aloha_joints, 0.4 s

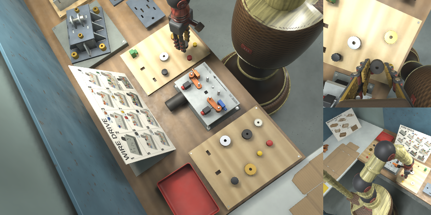R joints 25 3 39 112 0 26 51, 408 -180 72, 1 -1 -100, -97 -24 0, 36. Torso joints 268. Camera 776 287 1007, -11 -33 -94, -72 68 -15
[0.443, 0.048, 0.674, 1.953, -0.005, 0.456, 0.886, 0.28, 0.268]

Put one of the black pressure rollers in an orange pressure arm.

[0.252, 0.009, 0.611, 1.941, -0.001, 0.580, 1.052, 0.21, 0.268]
